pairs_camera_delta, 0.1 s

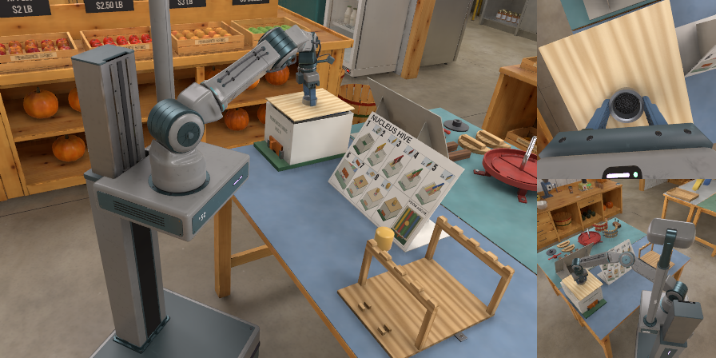R 159 -306 1733, 10 81 57, 27 53 -80, 56. Base. Camera 1668, 5 -84 -54

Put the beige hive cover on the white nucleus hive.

position x=+2 y=-10 z=+16 rotation rx=+0.4 ry=+0.2 rz=-0.4 grip=-10 | base forward=+0 left=+0 turn_left=+0.0
